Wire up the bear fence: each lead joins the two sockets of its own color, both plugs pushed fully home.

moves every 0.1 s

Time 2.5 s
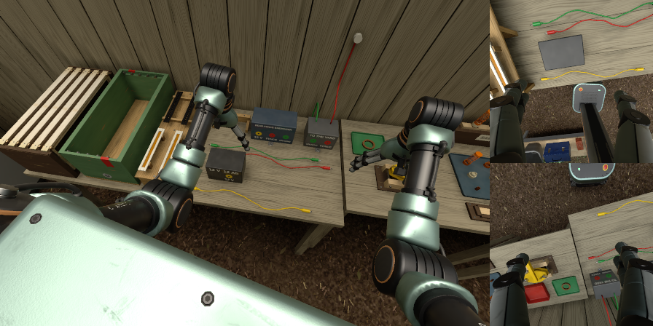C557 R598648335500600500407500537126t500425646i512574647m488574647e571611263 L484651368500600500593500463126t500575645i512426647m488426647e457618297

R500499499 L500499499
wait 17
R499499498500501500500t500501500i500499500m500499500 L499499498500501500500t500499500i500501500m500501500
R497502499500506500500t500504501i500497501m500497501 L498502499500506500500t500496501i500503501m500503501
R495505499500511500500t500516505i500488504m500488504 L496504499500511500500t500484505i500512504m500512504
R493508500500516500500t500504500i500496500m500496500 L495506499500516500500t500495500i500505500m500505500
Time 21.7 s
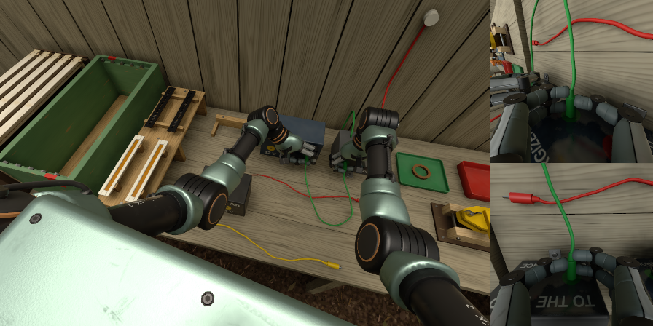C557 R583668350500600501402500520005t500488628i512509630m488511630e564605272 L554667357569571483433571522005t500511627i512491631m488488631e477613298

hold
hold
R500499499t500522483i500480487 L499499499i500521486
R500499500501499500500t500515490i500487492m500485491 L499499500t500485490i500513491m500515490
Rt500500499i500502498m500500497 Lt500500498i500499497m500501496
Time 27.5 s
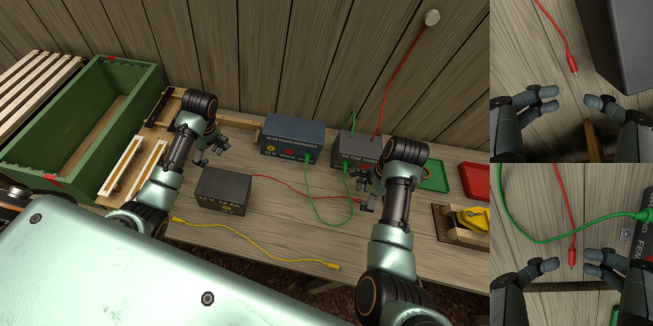C557 R591669326500600500524500597031t500476630i512523630m488523630e564620252 L473664358500600500438500422032t500525629i512476631m488476631e444624286

L501514498
L501507499500499500500
L500502499
hold
hold
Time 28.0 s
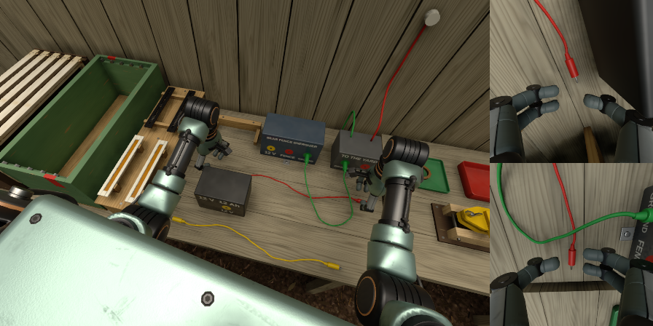C557 R591669326500600500524500597031t500476630i512523630m488523630e564620252 L473669358500600500439500421032t500525629i512476631m488476631e445625285

L499504497
L499511494
L499517495
L500519497
L500515499
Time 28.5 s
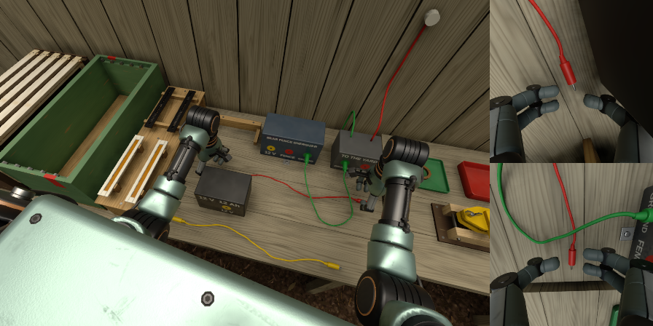C557 R591669326500600500524500597031t500476630i512523630m488523630e564620252 L473676357500600499439500421032t500525629i512476631m488476631e445626283

L500510500
L501505503
L502501508
L503498513
L504498516
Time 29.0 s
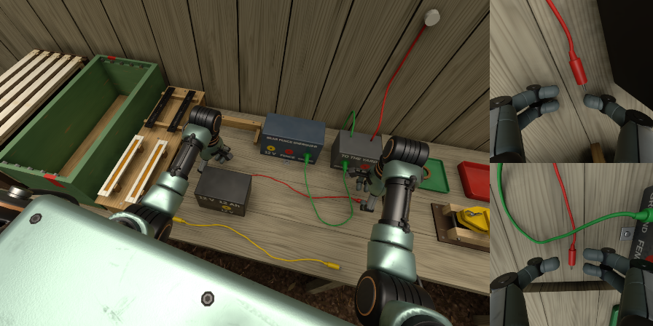C557 R591669326500600500524500597031t500476630i512523630m488523630e564620252 L474678361500600500439500421032t500525629i512476631m488476631e446625286

L504499516
L504497512
L503488506
L504479499
L511477490501497500500
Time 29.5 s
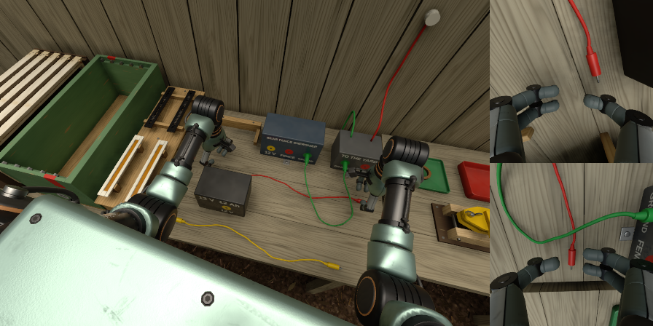C557 R591669326500600500524500597031t500476630i512523630m488523630e564620251 L476673365500600500439500421032t500525629i512476631m488476631e449623291

L519482483500494500500
L520489483500494500500
L516493487500495500500
L509497492
L504498495
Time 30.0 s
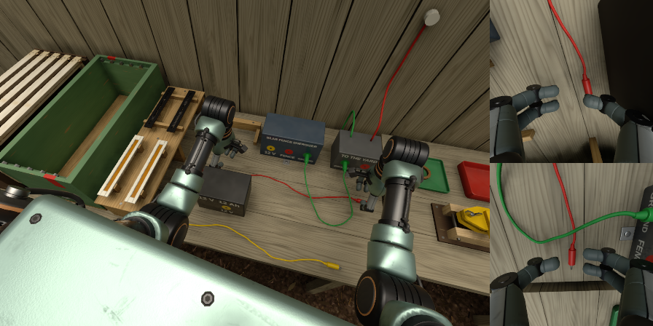C557 R591669326500600500524500597031t500476630i512523630m488523630e564620251 L484668359500600500446500416032t500525629i512476631m488476631e455624286

L501499496500499500500
hold
L500500497
hold
L499500498500500500500
L494499499499504501500
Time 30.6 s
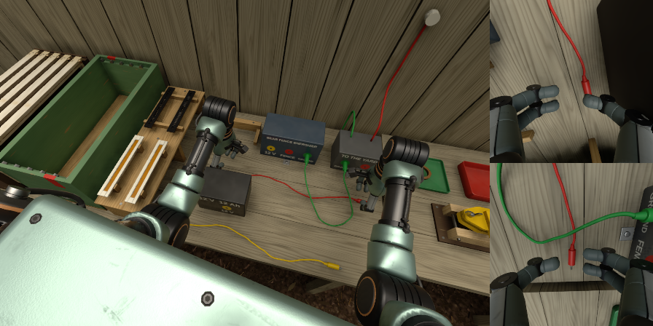C557 R591669326500600500524500597031t500476630i512523630m488523630e564620251 L484668358500600500446500416031t500524629i512476631m488476631e455624286

L488499500499508501500t500502501
L482499501498511501500
L479499500498513501500t500501500
L483499497499511501500
L489499493499507502500t500499500
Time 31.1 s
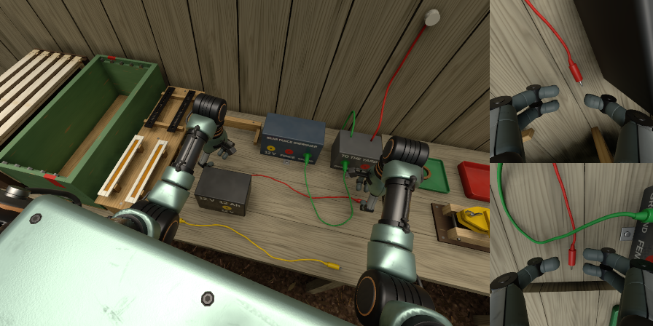C557 R591669326500600500524500597031t500476630i512523630m488523630e564620251 L476668359498600497431496427033t500526630i512476631m488476631e450624287

L494499493499504501500t500499500
L497499496500502501500
hold
hold
hold
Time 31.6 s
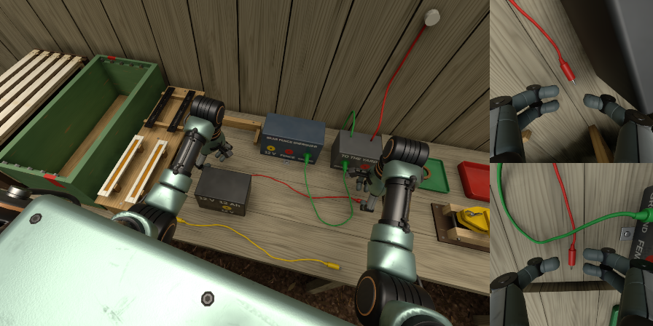C557 R591669326500600500524500597031t500476630i512523630m488523630e564620252 L474668357496600496429495430032t500525630i512476631m488476631e449625286

L498502499501495498500
L496506498503491497500
L495515498503491497500
L496521498502493498500
L498519499501496499500
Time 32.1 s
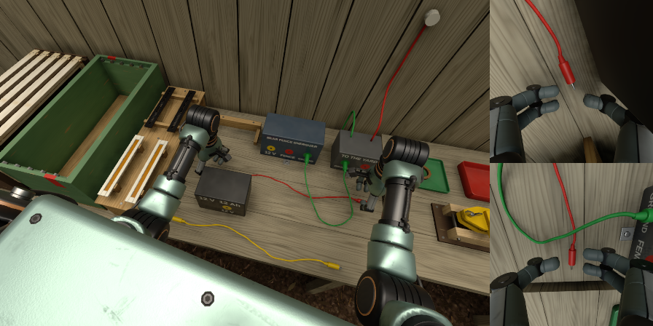C557 R591669326500600500524500597031t500476630i512523630m488523630e564620252 L473676357500600499438499422032t500525630i512476631m488476631e445626283

L500512500
L501506504
L502502508
L503498513
L504498516
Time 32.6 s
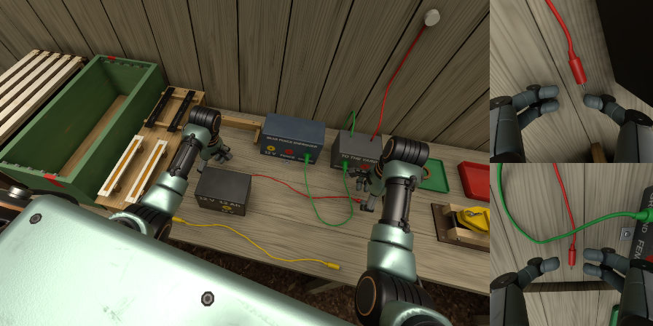C557 R591669326500600500524500597031t500476630i512523630m488523630e564620252 L474678361500600499438500421032t500525630i512476631m488476631e446625286

L505499516
L504497512
L503488506
L503479499501499500500
L511477490501496500500
